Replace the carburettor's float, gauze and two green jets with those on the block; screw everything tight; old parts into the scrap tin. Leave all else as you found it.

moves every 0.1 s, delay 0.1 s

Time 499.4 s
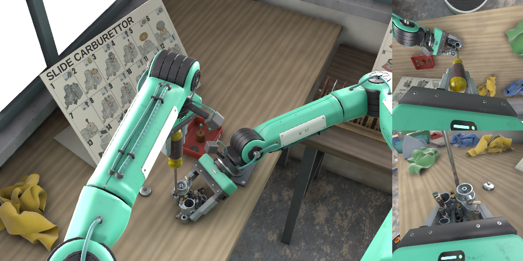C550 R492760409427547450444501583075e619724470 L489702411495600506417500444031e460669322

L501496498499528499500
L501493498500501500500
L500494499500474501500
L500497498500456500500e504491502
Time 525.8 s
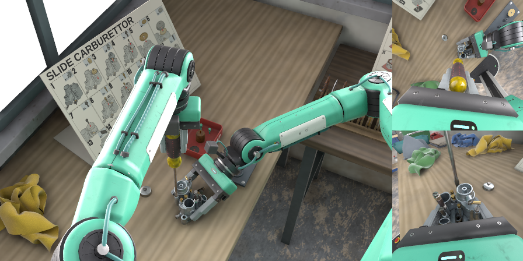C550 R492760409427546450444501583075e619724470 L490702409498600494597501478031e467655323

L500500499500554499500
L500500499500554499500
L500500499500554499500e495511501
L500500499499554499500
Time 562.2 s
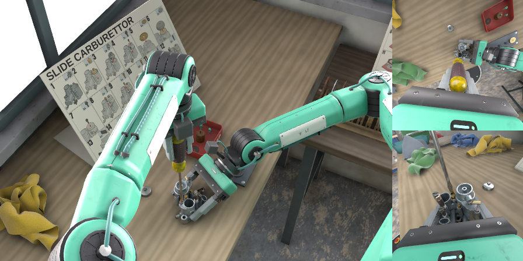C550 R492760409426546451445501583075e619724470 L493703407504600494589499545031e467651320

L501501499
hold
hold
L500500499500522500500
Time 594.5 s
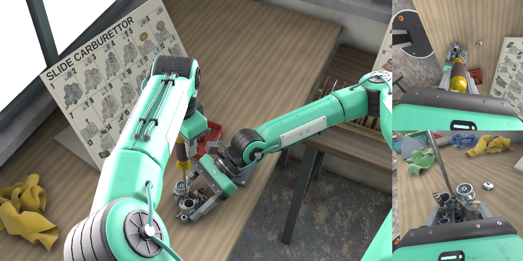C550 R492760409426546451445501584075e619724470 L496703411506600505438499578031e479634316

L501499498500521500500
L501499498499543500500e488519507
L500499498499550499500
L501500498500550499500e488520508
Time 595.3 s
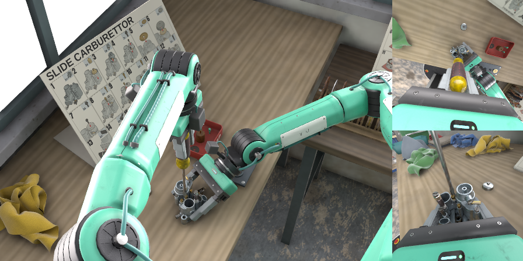C550 R492760409426546451445501584075e619724470 L496703410506600496556500583031e471647321

L501500497499551499500
L501500497499551499500e497513508
L500499497499551499500
L499499497499551499500
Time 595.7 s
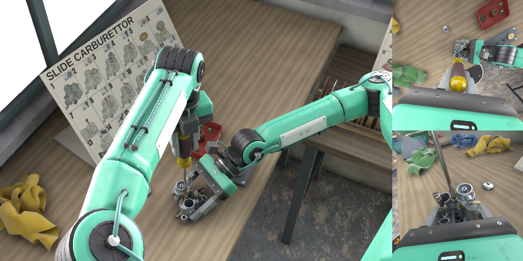C550 R492760409426546451445501584075e619724470 L496703410501600493598500520031e469652324

L499500498499551499500e497512506
L499500499500551499500
L500499499500551499500e496510503
L499499499500550499500
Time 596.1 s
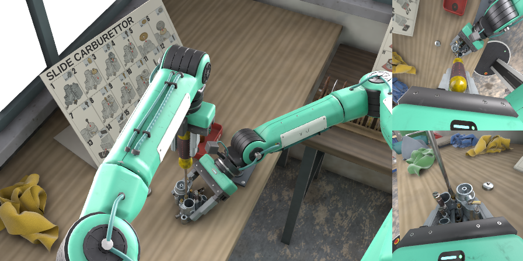C550 R492760409426546451445501584075e619724470 L495703410495600493584500446031e468656325

L500500499500550499500e495511501
L500500499499551499500
L500500499499551499500e494513500
L500500499499551498500
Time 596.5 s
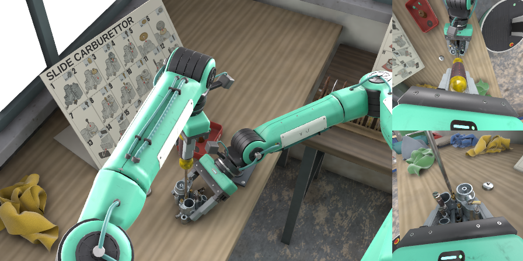C550 R492760409426546451445501584075e619724470 L494703410491600498524501403031e465660325

L501500499499551498500e494511499
L501500500499551499500
L502500499498551499500
L502500499498551499500e495513500
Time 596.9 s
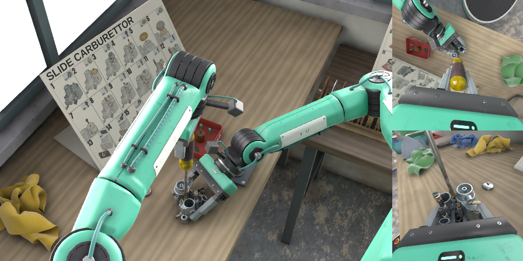C550 R492760409426546451445501584075e619724470 L495703411492600505450500413031e462665324

L501500499498551498500
L501499498498547499500
L501496498499526499500e499504501
L500493498499500500500
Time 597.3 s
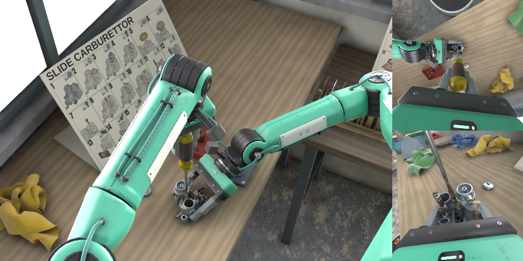C550 R492760409426546451445501584075e619724470 L495703411497600508409500458031e461669323

L500494498499474500500
L500497498500457500500e506490503
L500498498500449501500
L500498497500448501500e507488504
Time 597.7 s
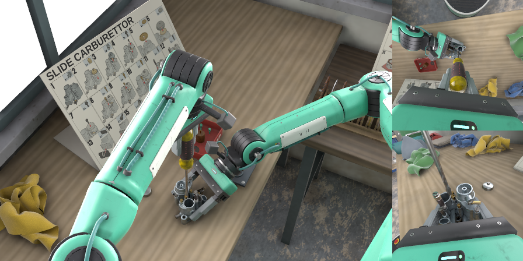C550 R492760409426546451446501584075e619724470 L495702411493600504445500417031e463664324

L500499498500448501500
L500498497501448500500e506490503
L500499497501447500500
L501498497500447500500e507491503
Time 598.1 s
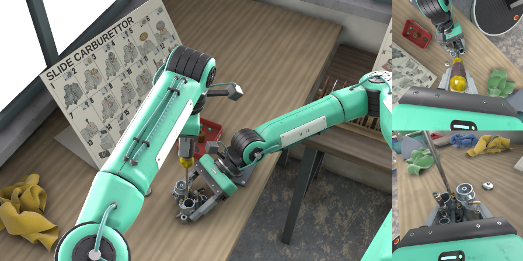C550 R492760409426546451446501584075e619724470 L495701410492600498520500402031e465660325

L501500498500448500500
L501499498500448500500e506492502
L501499498500447500500
L501499498500447500500e504492500
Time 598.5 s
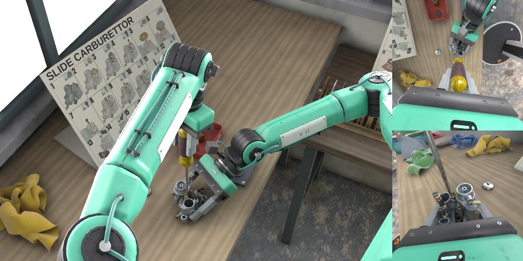C550 R492760409426546451446501584075e619724470 L495702410496600493584499445031e468656326

L502500498501448500500
L502500498501448501500e503492498
L501500498500448501500
L501499499500451500500e504491497
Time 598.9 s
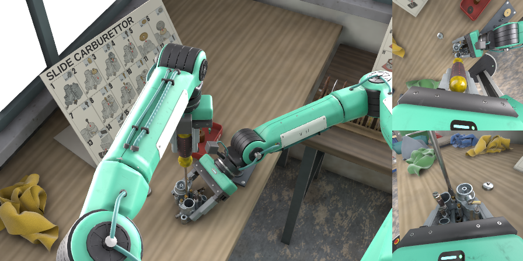C550 R492760409426546451446501584075e619724470 L496702410501600492598500520031e469652324

L501500499500469499500
L500500498501489500500
hold
L499499497
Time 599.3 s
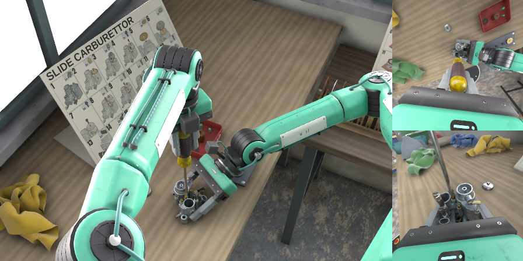C550 R492760409426546451446501584075e619724470 L496703410504600494588499547031e470650323

L499499496
L499500496
L500501498499500500500
L501501499
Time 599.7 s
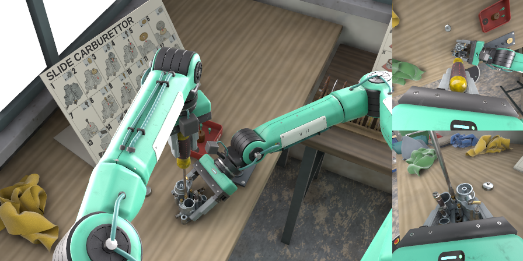C550 R492760409426546451446501584075e619724470 L495703409505600494589499546031e469650322

hold
L501500499
hold
hold
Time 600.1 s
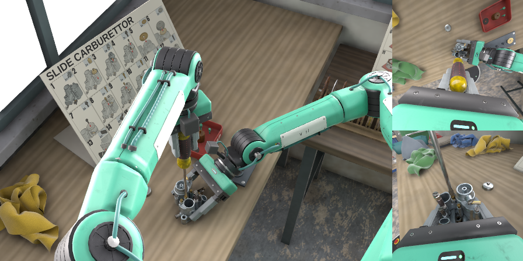C550 R492760409426546451446501584075e619724470 L496703410504600493589500546031e470650323

L500500498500522500500
L499499499500545500500e498510507
L499499499499553500500
L500499499500554500500e497511505
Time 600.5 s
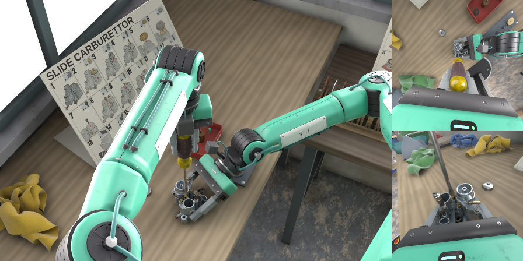C550 R492760409426546451446501584075e619724470 L495703410500600492600500496031e469653325

L500499498500554499500
L499499499500553499500e495511502
L500499499499553499500
L500499499499554499500e495511501
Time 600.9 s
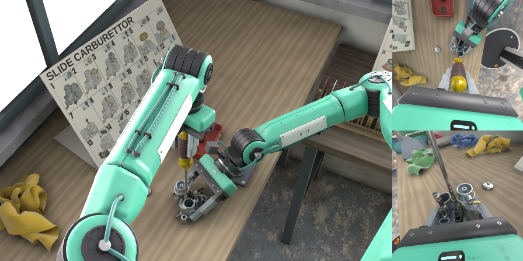C550 R492760409426546451446501584075e619724470 L495703410493600494566500425031e467658326

L501500499499554499500
L501499499499554498500e494512499
L501500499499554498500
L501500499499553498500e493513498
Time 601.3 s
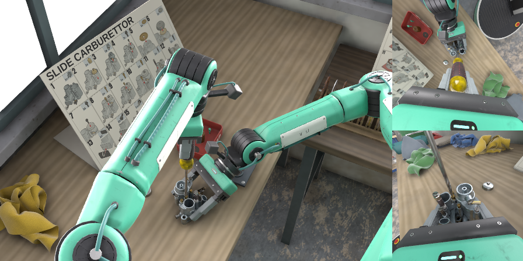C550 R492760409426546451445501584075e619724470 L495703410491600501491500400031e464662325

L501500499498553499500
L502500499498554499500
L502500498498554499500e495513500
L501499498499549499500
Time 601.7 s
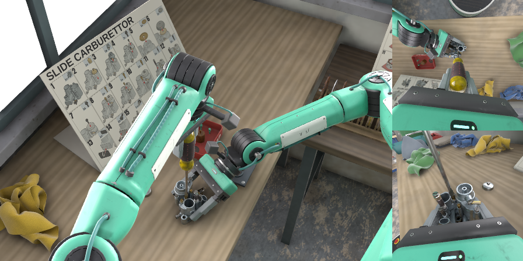C550 R492760409426546451445501584075e619724470 L495703411494600507422500438031e461667323

L501496497499527499500
L500493498499501500500
L499494498499475501500e505490502
L500497498500456501500e506488502
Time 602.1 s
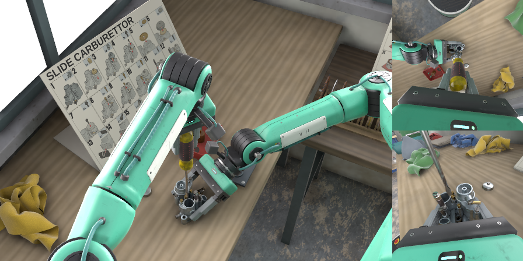C550 R492760409426546451446501584075e619724470 L495702411495600506417499444031e462667324

L500498498500449500500
L500499498500448500500e507489504
L500499498500448501500
L500498497501448501500
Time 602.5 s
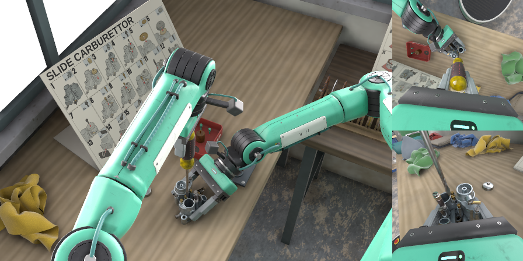C550 R492760409426546451446501584075e619724470 L495702410492600501480499402031e465662325

L500499497501447500500e506491503
L500498498500447500500
L501499498500448500500e507491503
L501499498500448500500
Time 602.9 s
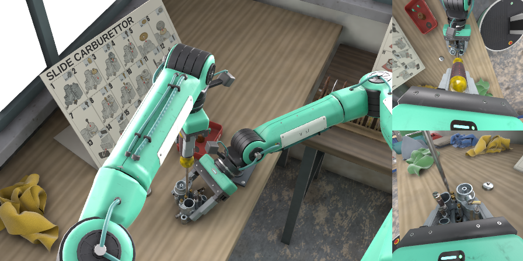C550 R492760409426546451446501584075e619724470 L495702410493600495556499417031e467657326

L501499497501447500500e504492501
L501500498501447500500
L501500498500448500500e504492500
L501500498500448500500
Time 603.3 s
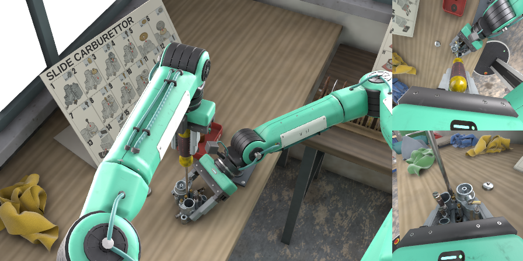C550 R492760409426546451446501584075e619724470 L495702410499600492598499482031e469654325

L502499499500448501500e504492498
L501499499500451501500
L501500499501469500500
L500500498
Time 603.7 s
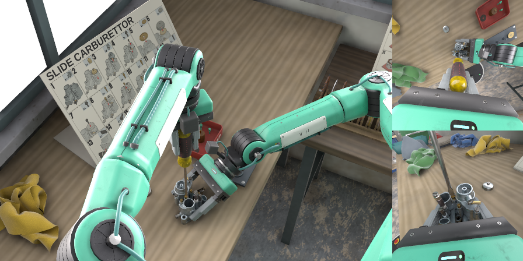C550 R492760409426546451446501584075e619724470 L496703410504600493589500545031e470651324

L499500498
L499499497500500500500
L499499496
L499500496e501498500
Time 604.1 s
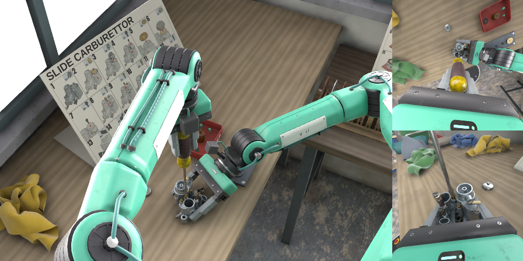C550 R492760409426546451446501584075e619724470 L495703409504600493588499547031e469651323

L500501498
L501502500
hold
hold
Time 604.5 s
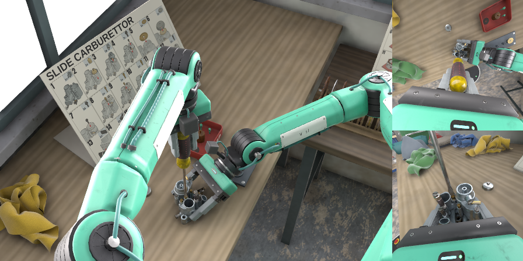C550 R492760409426546451446501584075e619724470 L495703409504600493588500547031e470650323

hold
L500500499500500500500
L500498499
hold
L501498498
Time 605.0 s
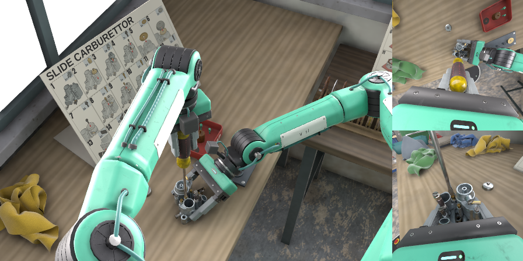C550 R492760409426546451445501584075e619724470 L495703410504600493588500547031e470650323

L501499498
L501500498
L501500499
L502500500
L502500501
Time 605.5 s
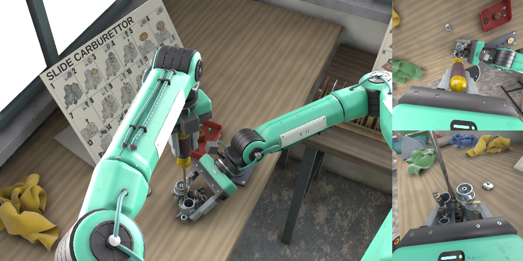C550 R492760409426546451446501584075e619724470 L496703410504600493588500547031e470650324

L502500501
L500501499
L499501497
hold
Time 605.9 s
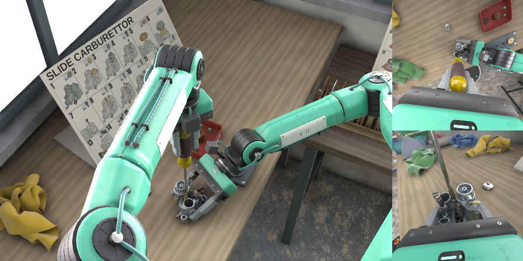C550 R492760409426546451446501584075e619724470 L496703410504600492588500547031e470650324

hold
hold
L500500498500522500500
L499499498500545500500e497511506
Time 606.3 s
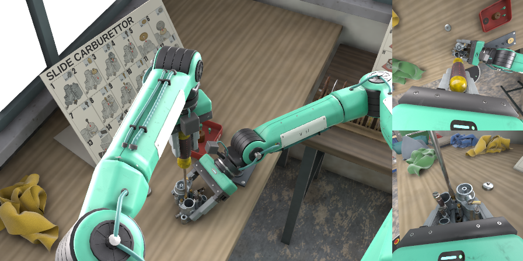C550 R492760409426546451446501584075e619724470 L496703410504600493590500543031e469651324

L499499498500553499500
L499499498500553499500e497511505
L500499498500554499500
L500499499500554499500e496511503
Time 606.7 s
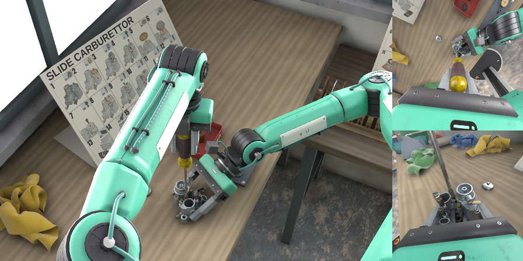C550 R492760409426546451446501584075e619724470 L495703410497600492594500466031e468656325

L500499499500554499500
L500499499500553499500e494511501
L501499499499553499500
L501499500499554499500e494512499
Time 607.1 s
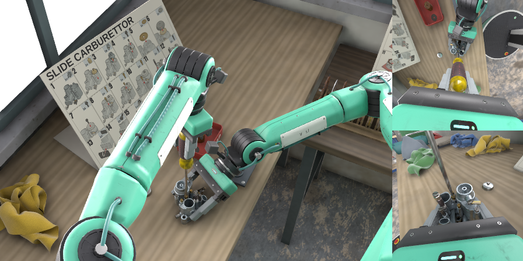C550 R492760409426546451446501584075e619724470 L495703410492600497541501409031e466660325

L501500499499554499500
L501500499499554498500e494512499
L501499499499553498500
L501500499499553499500
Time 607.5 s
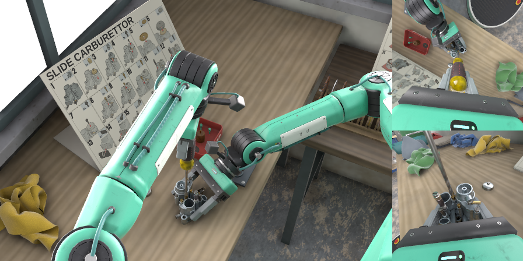C550 R492760409426546451445501584075e619724470 L495703411492600504462501408031e463664324

L501499499499554500500e495513500
L501499499499550500500
L501496498499527500500
L500493498499501500500
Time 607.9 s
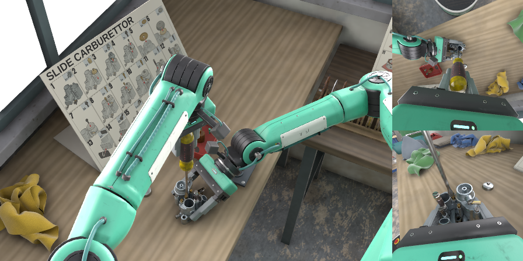C550 R492760409426546451446501584075e619724470 L495703411496600508410500457031e461669323

L500494498499475500500e505490502
L500497498500456500500e506488503
L500498498500449501500
L500499498500448501500e507490504
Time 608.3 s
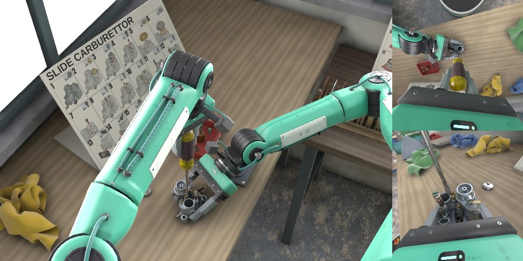C550 R492760409426546451446501584075e619724470 L495702411494600505437500422031e463664324

L500499497500448501500
L500498497501448500500e506490503
L500499497501448500500
L501498497500447500500e507490503
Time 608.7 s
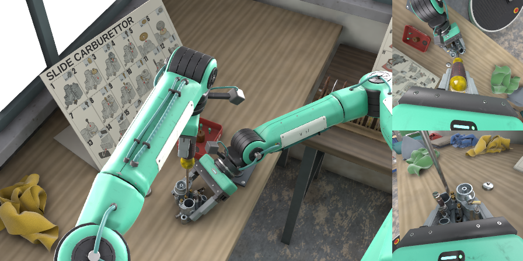C550 R492760409426546451445501584075e619724470 L495702410492600499510500400031e466660325

L501499498500447500500
L501499498500448500500e506492503
L501500498500448500500
L501500498500447501500e505492500
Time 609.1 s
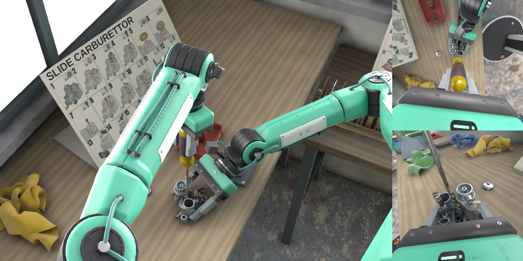C550 R492760409426546451446501584075e619724470 L495702410495600493578499437031e468656326

L501500498501447501500
L502499498501448500500e503492498
L501499499501448500500
L501499499500451500500e503492497
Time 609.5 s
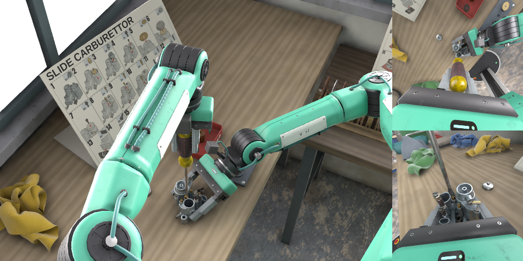C550 R492760409426546451446501584075e619724470 L496702410501600492599500511031e470652324

L501501499500469500500
L500500498
hold
L499500497500500500500
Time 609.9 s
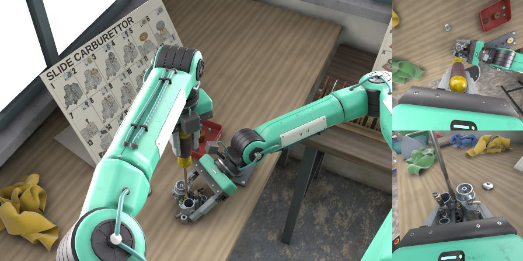C550 R492760409426546451446501584075e619724470 L496703410504600493589500546031e470650323

L498500496
L498500496
L500501498
L501501499
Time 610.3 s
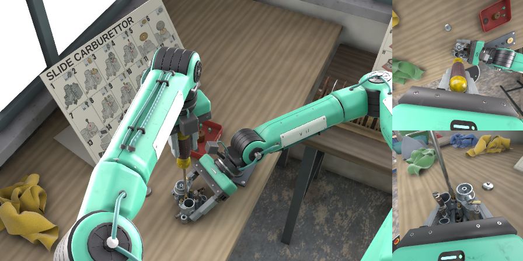C550 R492760409426546451446501584075e619724470 L495703409505600494588499547031e469651323

hold
hold
hold
L500500498500522500500
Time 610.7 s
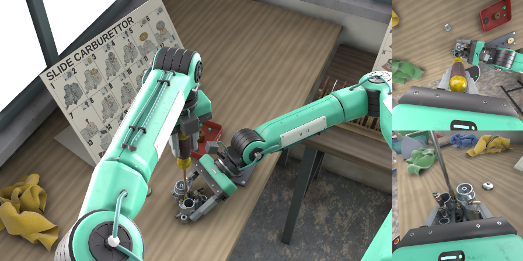C550 R492760409426546451446501584075e619724470 L496703410504600493589499547031e469651323

L500499499500545500500e499510507
L500499499500553500500
L500499499500554500500e497511506
L499499499500554499500
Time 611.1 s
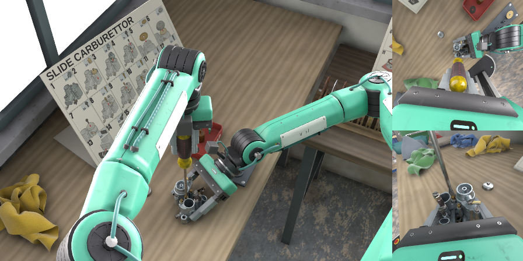C550 R492760409426546451446501584075e619724470 L495703410498600492599500486031e469654325

L500499499500553499500e495512503
L500499499500553499500
L500499499499554499500e495510500
L500500499499554498500
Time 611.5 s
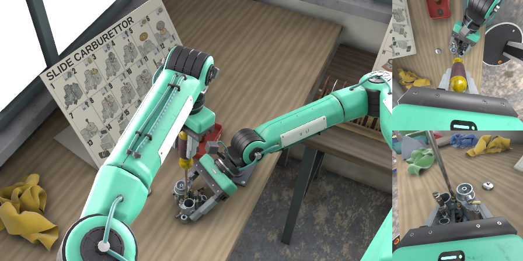C550 R492760409426546451446501584075e619724470 L495703410492600495558501419031e466659325

L501499499499554498500e494511499
L501499499499553499500
L502500499499553499500
L501500499499554499500e494513499
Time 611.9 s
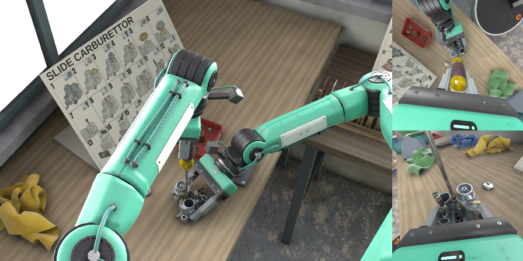C550 R492760409426546451445501584075e619724470 L495703410491600502481500402031e463663324

L501500499498554499500
L502500498498553499500
L501499498498549499500e495512499
L500496498499528500500
